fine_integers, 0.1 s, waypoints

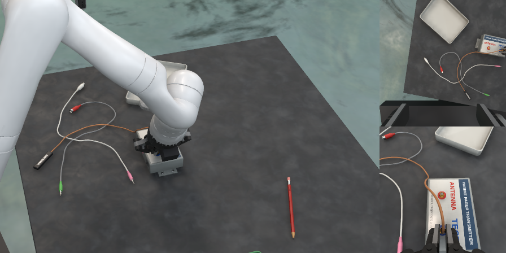R 528 -230 911, 12 49 -86, 97 -23 1, 7. L 458 39 1180, 0 0 -100, 0 -100 0, 85. Camera 37 -1129 1903, 40 63 -67, 86 -51 4
52791,-23011,91065,-21574,-17191,-5889,741,45794,3925,117978,31408,3,-7,8540

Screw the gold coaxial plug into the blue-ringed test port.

52324,-22634,90961,-25831,-11824,-6921,509,45819,3926,117972,31406,4,14,8540
